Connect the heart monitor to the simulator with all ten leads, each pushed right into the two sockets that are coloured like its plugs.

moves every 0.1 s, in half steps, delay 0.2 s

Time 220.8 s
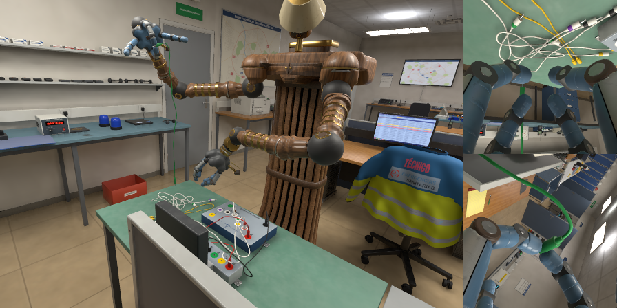C518 R421475515548539421493412452003t500490662i629500671m501513663r384500677e423523632 L470620516442581510545541421038t500529679i528500679m500471679r471500679e578550431

hold
Rm498476479r501500500
hold
hold
hold
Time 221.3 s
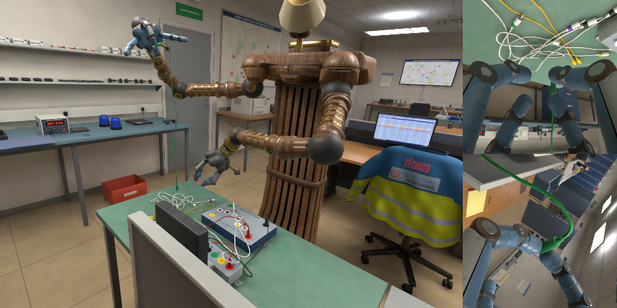C518 R421475515548539421493412452003t500490662i629500671m500513663r385500677e423523632 L470620516442581510545541421038t500529679i528500679m500471679r471500679e578550431

hold
hold
hold
hold
hold
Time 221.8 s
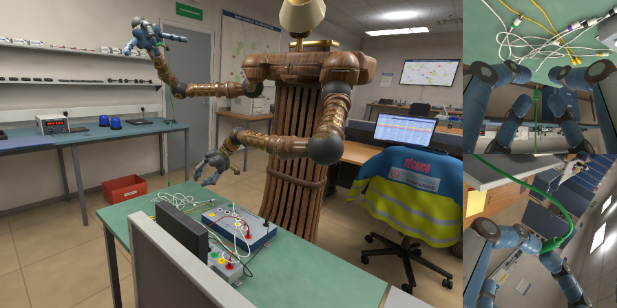C518 R421475515548539421493412452003t500490662i629500671m500513663r385500677e423523632 L470620516442581510545541421038t500529679i528500679m500471679r471500679e578550431

hold
hold
hold
hold
hold
